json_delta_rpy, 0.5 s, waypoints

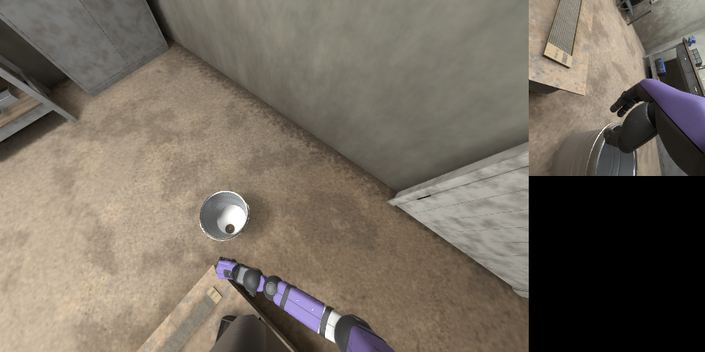R 313 133 167, 36 -21 -91, 56 83 3, 30, tips 15 25 122, 24 70 123, 6 70 122, -9 32 78, -19 32 71. Base. Camera 237 -42 1080, 24 -27 -93, -74 -67 0

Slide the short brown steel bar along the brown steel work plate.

{"arm": {"position": {"x": 0.1, "y": -0.1, "z": -0.1}, "thumb": {"thumb_x": 0.2, "thumb_y": 0.7, "thumb_z": -0.2}, "index": {"index_x": 0.0, "index_y": 0.2, "index_z": 0.0}, "middle": {"middle_x": 0.0, "middle_y": 0.2, "middle_z": 0.0}, "ring": {"ring_x": 0.0, "ring_y": -0.1, "ring_z": -0.5}, "little": {"little_x": 0.2, "little_y": 0.3, "little_z": 0.3}}, "base": {"forward": -0.2, "left": 33.9, "turn_left": -3.4}}
